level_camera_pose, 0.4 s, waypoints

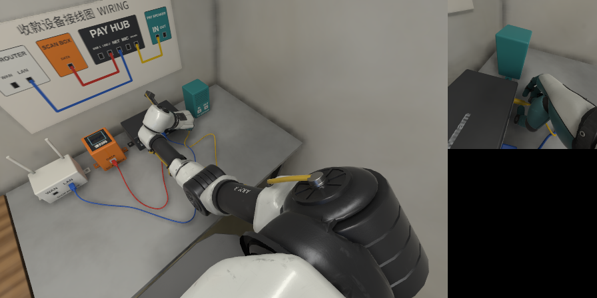R -179 626 610, -25 91 33, 81 1 58, 11, tips 16 28 107, 17 66 108, 7 43 71, -10 41 61, -21 40 57. Base. Head -43 52. Camera 662, 1 79 61, 100 -1 0
R455657402475591533581501558011t500500500i500500500m500500500r500500500l500500500 B500500500 E500500

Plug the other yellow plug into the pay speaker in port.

R459648399471590532574500567010t501501500m500500503r500499505l500500502
